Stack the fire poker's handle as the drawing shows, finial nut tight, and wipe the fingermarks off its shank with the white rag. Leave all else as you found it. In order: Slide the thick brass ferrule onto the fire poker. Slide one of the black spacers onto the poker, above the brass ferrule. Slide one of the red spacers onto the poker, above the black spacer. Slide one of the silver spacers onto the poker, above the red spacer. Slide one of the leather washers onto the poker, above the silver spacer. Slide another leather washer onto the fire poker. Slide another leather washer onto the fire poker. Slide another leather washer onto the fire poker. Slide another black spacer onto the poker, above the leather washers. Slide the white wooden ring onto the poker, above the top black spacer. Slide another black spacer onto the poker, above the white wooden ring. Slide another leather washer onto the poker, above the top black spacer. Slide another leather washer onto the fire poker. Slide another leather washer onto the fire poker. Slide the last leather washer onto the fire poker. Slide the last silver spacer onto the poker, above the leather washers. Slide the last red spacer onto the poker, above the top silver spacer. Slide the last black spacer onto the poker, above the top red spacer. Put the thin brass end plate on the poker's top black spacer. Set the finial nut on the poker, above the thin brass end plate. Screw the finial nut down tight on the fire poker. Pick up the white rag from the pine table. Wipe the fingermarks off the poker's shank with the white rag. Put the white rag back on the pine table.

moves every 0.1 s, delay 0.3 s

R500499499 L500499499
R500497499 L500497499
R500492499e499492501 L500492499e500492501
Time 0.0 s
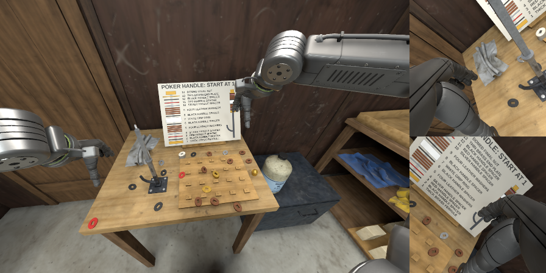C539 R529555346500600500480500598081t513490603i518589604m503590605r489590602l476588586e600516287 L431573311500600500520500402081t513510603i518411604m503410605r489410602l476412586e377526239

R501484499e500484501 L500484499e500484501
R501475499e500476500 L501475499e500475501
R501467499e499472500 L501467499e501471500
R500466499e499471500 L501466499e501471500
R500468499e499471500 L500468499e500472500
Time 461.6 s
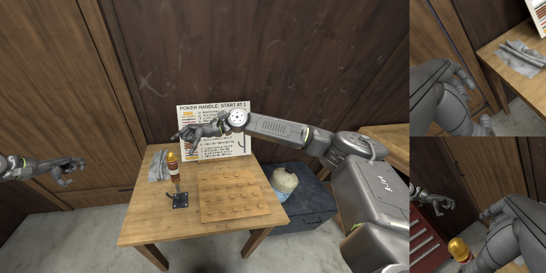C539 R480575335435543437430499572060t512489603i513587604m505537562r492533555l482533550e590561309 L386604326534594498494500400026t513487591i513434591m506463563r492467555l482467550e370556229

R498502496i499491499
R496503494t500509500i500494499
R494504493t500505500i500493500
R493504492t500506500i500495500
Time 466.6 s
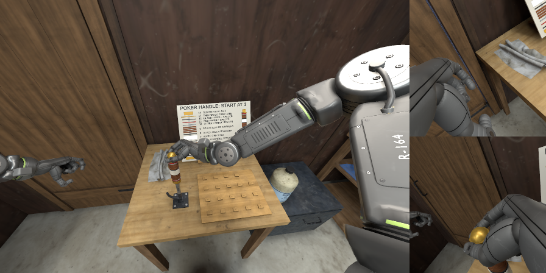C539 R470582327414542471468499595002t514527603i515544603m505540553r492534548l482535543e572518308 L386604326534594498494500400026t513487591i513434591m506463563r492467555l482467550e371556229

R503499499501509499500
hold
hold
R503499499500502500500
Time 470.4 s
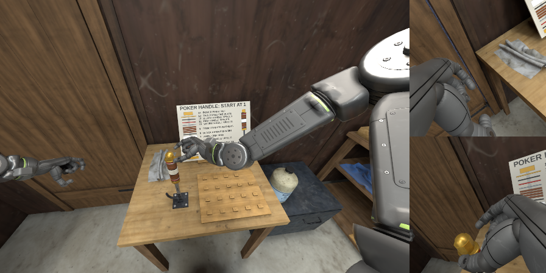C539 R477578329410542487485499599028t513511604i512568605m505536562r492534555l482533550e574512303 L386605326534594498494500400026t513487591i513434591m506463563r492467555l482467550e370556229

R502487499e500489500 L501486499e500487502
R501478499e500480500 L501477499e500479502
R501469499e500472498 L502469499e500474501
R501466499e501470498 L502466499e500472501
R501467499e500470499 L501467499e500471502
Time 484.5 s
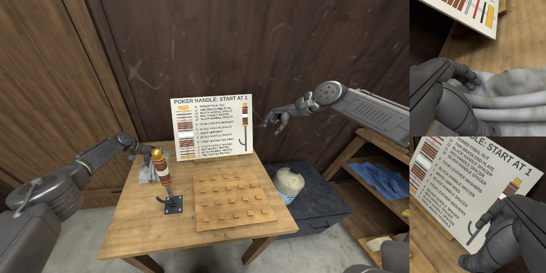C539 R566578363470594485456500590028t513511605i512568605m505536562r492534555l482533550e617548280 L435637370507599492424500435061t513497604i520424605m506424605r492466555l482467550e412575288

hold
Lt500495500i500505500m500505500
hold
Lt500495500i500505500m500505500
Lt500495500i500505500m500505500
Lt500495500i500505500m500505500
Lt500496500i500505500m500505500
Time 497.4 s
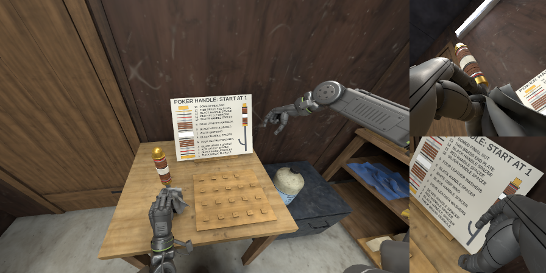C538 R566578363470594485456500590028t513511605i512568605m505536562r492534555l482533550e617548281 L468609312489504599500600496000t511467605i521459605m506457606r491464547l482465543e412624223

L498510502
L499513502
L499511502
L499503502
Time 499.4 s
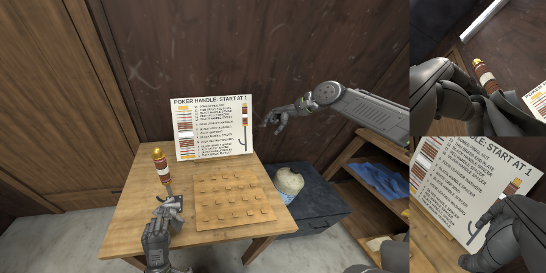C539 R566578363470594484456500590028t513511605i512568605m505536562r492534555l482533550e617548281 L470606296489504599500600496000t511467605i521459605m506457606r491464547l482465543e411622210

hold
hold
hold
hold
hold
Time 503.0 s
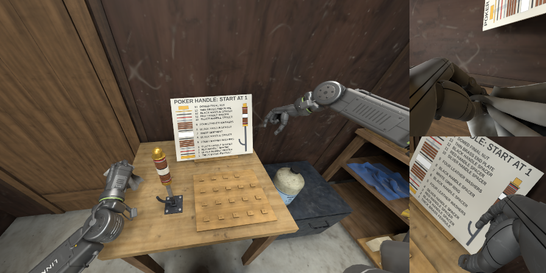C539 R566578363470594485456500590028t513511605i512568605m505536562r492534555l482533550e617548280 L423601334445535575455564437000t511468605i521459605m506458606r491464547l482465543e391608226

L510501529478518486500
L511500529478518485500
L510500529478518484500
L510500529478518484500
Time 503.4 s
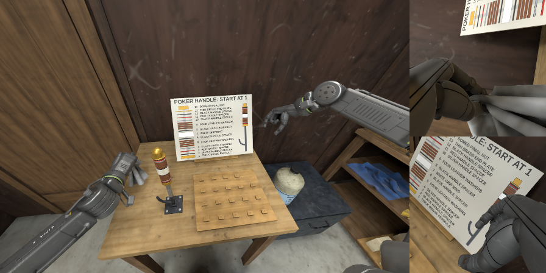C539 R566578363470594485456500590028t513511605i512568605m505536562r492534555l482533550e617548280 L426603344460558571451552430000t511468605i521459605m506458606r491464547l482465543e387601237

L510500530478518484500
L510499531478518484500
L510499531479518484500
L510498531479518484500
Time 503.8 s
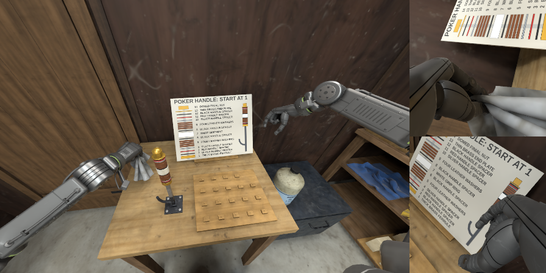C539 R566578363470594485456500590028t513511605i512568605m505536562r492534555l482533550e617548280 L430604354483579559445543428000t511467605i521459605m506458606r491464547l482465543e383590248

L511499532479518484500
L511500531480518484500
L511504527482516486500
L510509522486514488500
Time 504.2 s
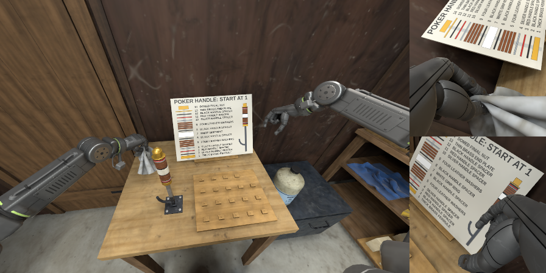C539 R566578363470594485456500590028t513511605i512568605m505536562r492534555l482533550e617548280 L434606363507592539438535430000t511467605i521459605m506458606r491464547l482465543e385581261

L508517515490510491500
L505526508494506494500
L503533503
L501537501
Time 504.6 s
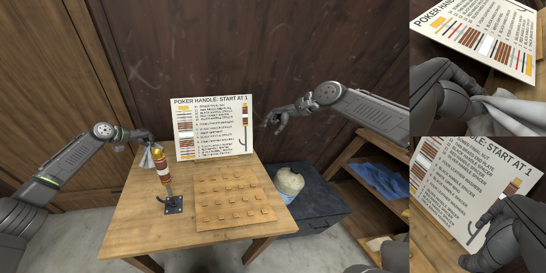C539 R566578363470594485456501590028t513511605i512568605m505536562r492534555l482533550e617548280 L437608371526595517431531435000t511467605i521460605m506458606r491464547l482465543e396579276

L500539499
L499539499
L499537498
L499533498
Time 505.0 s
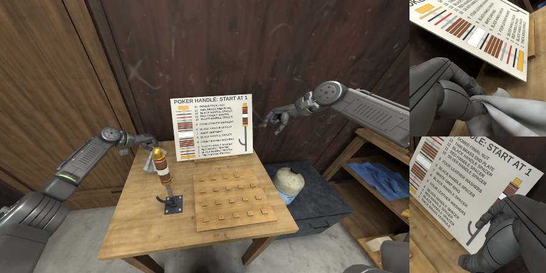C539 R566578363470594485456500590028t513511605i512568605m505536562r492534555l482533550e617548280 L439618373530594512430531436000t511467605i521460605m506458606r491464547l482465543e404582281

L500525498
L500517499
L500509499
hold
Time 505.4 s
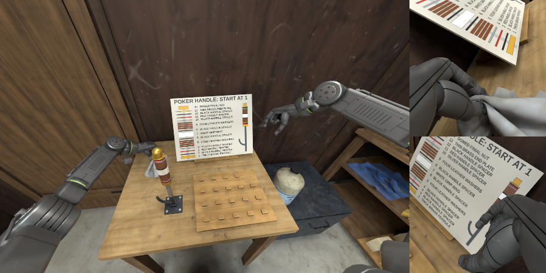C539 R566578363470594485456500590028t513511605i512568605m505536562r492534555l482533550e617548280 L438630373530594513430531436000t511467605i521460605m506458606r491464547l482465543e408587281

hold
hold
hold
Lt506468483i495512494m498513491r500500501
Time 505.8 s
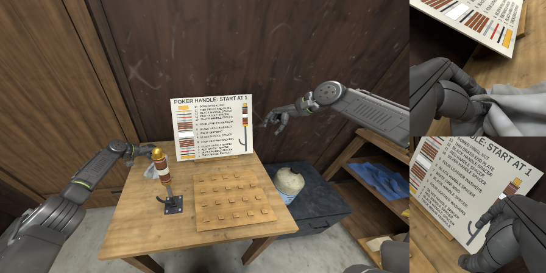C539 R566578363470594485456500590028t513511605i512568605m505536562r492534555l482533550e617548280 L438633373530595513430531436000t511467605i521460605m506458606r491464547l482465543e410588282

Lt503491496i500495501m500495499r501502502l501501502
Lt502519500i502476502m500477500r500501504l500501504
Lt502530500i500470501m500474500r500501505l500501504
Lt501533500i500473499m499473500l500501503
Lt500518499i498484498m499485499l500500501
Lt499506499i498494498m500494499r500500502l500500501
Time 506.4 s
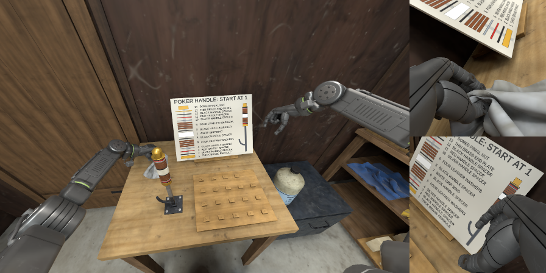C539 R566578363470594485456500590028t513511605i512568605m505536562r492534555l482533550e617548280 L438633373530595513430531436016t513473605i522446607m506444606r491465550l482466546e410588282

Ll500500501
Lr500500502
L500498498l501500501
L500495496l501500501
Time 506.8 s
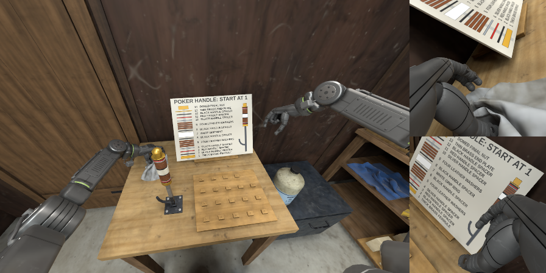C539 R566578363470594485456500590028t513511605i512568605m505536562r492534555l482533550e617548280 L438633373530595513430531436060t512497604i520425605m505425605r491466554l481467548e410588282

L501489493
L501482490r500501501l500500501e483495493
L502473487e479494489
L502468484e476491487
L503464482
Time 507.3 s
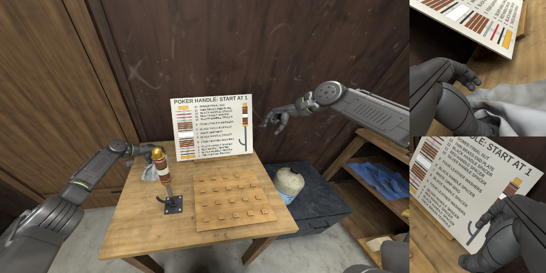C539 R566578363470594484456500590028t513511605i512568605m505536562r492534555l482533550e617548280 L438632373530595513430531436060t512497604i520425605m506425605r491466555l482467549e409588281

L503463482
L503461482
L503463482
L503466484
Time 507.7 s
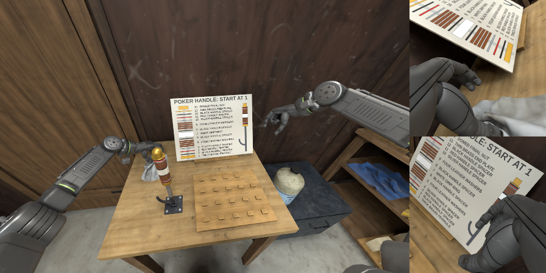C539 R566578363470594484456500590028t513511605i512568605m505536562r492534555l482533550e617548280 L439623369529595513430531436060t512497604i520425605m506425605r491467556l482467550e401586276

L503472486
L502479490
L501486493
hold
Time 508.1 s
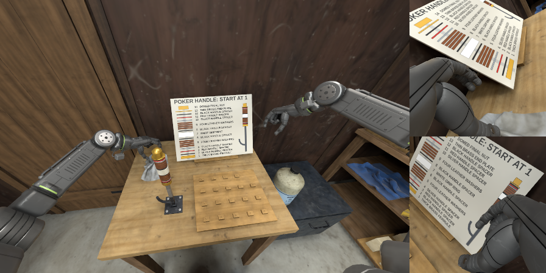C539 R566578363470594484456500590028t513511605i512568605m505536562r492534555l482533550e617548280 L440612363530595513430531436060t512497604i520425605m506425605r491467556l482467550e394582272

hold
hold
hold
hold
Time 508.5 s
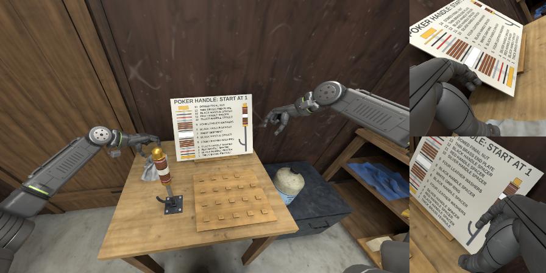C539 R566578363470594484456500590028t513511605i512568605m505536562r492534555l482533550e617548280 L441606361530595513430531436060t512497604i520425605m506425605r491467556l482467550e392581271

hold
hold
hold
hold
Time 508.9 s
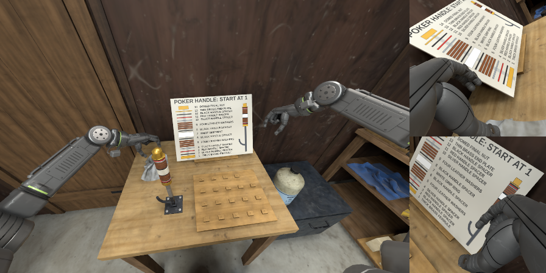C539 R566578363470594485456500590028t513511605i512568605m505536562r492534555l482533550e617548280 L441606361530595513430531436060t512497604i520425605m506425605r491467556l482467550e392581271

hold
hold
hold
hold
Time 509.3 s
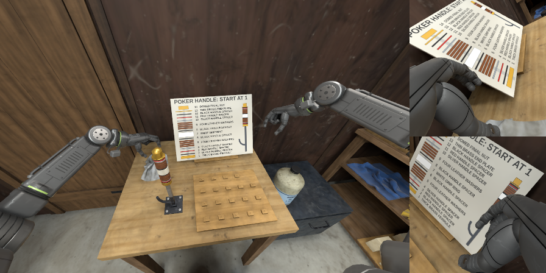C539 R566578363470594485456500590028t513511605i512568605m505536562r492534555l482533550e617548280 L441606361530595513430531436060t512497604i520425605m506425605r491467556l482467550e392581271

done
